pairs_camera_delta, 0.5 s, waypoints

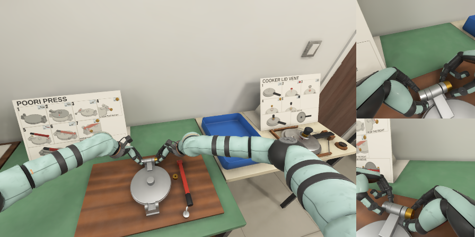R -93 181 672, -68 72 13, -19 -35 92, 12, tips 14 21 105, 13 55 105, 5 36 60. L -162 187 664, 63 73 27, 19 19 -96, 13, tips 14 -21 104, 13 -55 104, 6 -37 60. Base. Head -13 33. Camera 610, 2 -78 -63

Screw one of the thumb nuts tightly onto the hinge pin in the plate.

R: position x=+0 y=+0 z=-1 rotation rx=+10.6 ry=-1.8 rz=+2.5 grip=-12 thumb thumb_x=+0 thumb_y=+15 thumb_z=-4 index index_x=+1 index_y=-13 index_z=-4 middle middle_x=+0 middle_y=+0 middle_z=-2 | L: position x=+3 y=-1 z=+0 rotation rx=-10.8 ry=+1.4 rz=-1.5 grip=-13 thumb thumb_x=-1 thumb_y=-7 thumb_z=-1 index index_x=+1 index_y=+5 index_z=+0 middle middle_x=+0 middle_y=+0 middle_z=+2 | base forward=+0 left=+0 turn_left=+0.0
